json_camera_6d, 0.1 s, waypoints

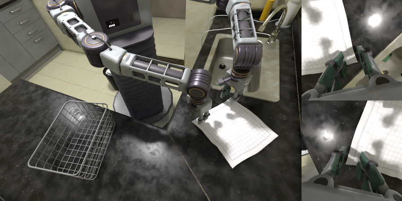R 218 66 690, 26 52 81, 51 64 -57, 38. L 373 -20 723, 15 60 78, -51 -63 58, 38. Camera 1408, -14 -60 -78
{"right": {"position": [0.218, 0.066, 0.690], "rotation": [0.820, -0.563, 0.104, 0.512, 0.641, -0.572], "gripper": 0.038}, "left": {"position": [0.373, -0.020, 0.723], "rotation": [-0.848, 0.485, -0.215, -0.510, -0.634, 0.581], "gripper": 0.038}}

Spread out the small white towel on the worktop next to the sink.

{"right": {"position": [0.220, 0.084, 0.711], "rotation": [0.822, -0.561, 0.098, 0.506, 0.639, -0.579], "gripper": 0.038}, "left": {"position": [0.381, -0.003, 0.746], "rotation": [-0.848, 0.485, -0.215, -0.510, -0.633, 0.582], "gripper": 0.038}}
